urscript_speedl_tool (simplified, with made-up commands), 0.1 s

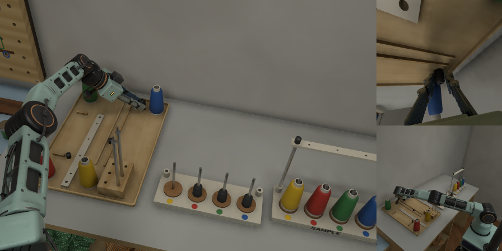R -123 991 1064, 61 74 27, -40 1 91, 29. Base. Camera 1028, 4 72 69, 100 -6 0

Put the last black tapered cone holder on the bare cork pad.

speedl(in_tool([0.000, 0.000, 0.000, 0.00, 0.00, 0.00]), a=5)
rq_move(255)
set_base([0.000, 0.000, 0.00])
